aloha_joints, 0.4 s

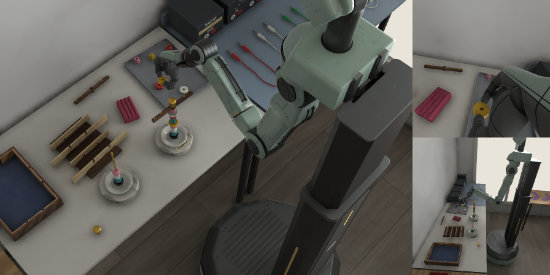R joints 9 6 109 14 -80 17, 611 12 114, 2 39 -92, 96 -27 -9, 15, tips 23 32 129, 23 78 131, 8 53 79, -13 51 71. Torso joints 666. Base. Camera -325 785 1726, 35 -38 -85, -71 -70 2
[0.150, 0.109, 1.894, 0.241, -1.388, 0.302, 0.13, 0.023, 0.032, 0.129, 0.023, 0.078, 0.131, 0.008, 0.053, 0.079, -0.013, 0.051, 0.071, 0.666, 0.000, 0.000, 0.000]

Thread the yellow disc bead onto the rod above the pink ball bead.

[-0.059, 0.124, 2.021, 0.123, -1.526, 0.520, 0.00, 0.023, 0.034, 0.128, 0.024, 0.073, 0.130, 0.008, 0.054, 0.078, -0.013, 0.051, 0.070, 0.666, 0.000, 0.000, 0.001]
